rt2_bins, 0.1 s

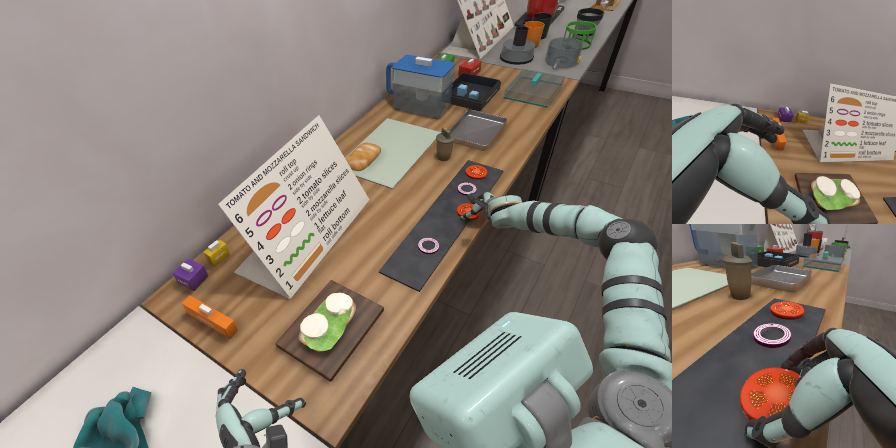R 738 -537 19, 61 21 -76, 35 -94 2, 41, tips 14 2 104, 13 73 105, 5 37 60. L 449 206 309, 40 -77 -49, -87 -49 6, 81, tips 13 10 103, 18 -89 104, 3 -89 105. Base. Camera 137 240 887, 63 -35 -69, -56 -83 -9

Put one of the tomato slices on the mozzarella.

0 123 126 128 128 128 128 173 128 128 128 128 128 128 128 128 128 128 128 128 128 128 128 0 128 128 128 128 128 128 128 128 128 128 128 128
